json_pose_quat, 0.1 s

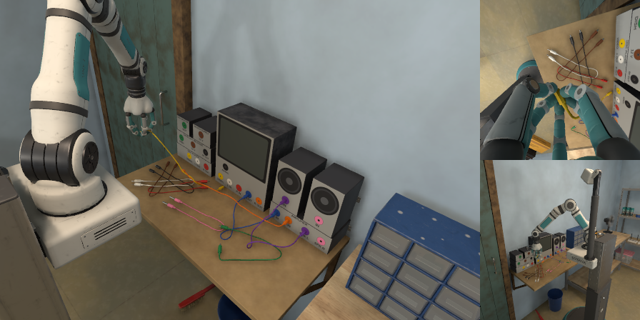R 437 345 262, 0 0 -100, 37 -93 0, 17, tips 0 -21 146, 12 -3 146, 10 11 145, -9 10 144, -11 -3 145. Base. Camera -96 -623 853, 63 55 -55, 69 -72 7
{"arm": {"position": [0.437, 0.345, 0.262], "rotation": [0.001, -0.982, -0.189, 0.001], "gripper": 0.017, "thumb": [0.000, -0.021, 0.146], "index": [0.012, -0.003, 0.146], "middle": [0.010, 0.011, 0.145], "ring": [-0.009, 0.010, 0.144], "little": [-0.011, -0.003, 0.145]}, "base": [0.000, 0.000, 0.000]}

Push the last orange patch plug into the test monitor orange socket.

{"arm": {"position": [0.437, 0.351, 0.264], "gripper": 0.002, "thumb": [0.001, -0.001, 0.135], "index": [-0.019, -0.001, 0.124], "middle": [-0.010, -0.005, 0.129], "ring": [0.010, -0.003, 0.130], "little": [0.019, -0.003, 0.123]}}
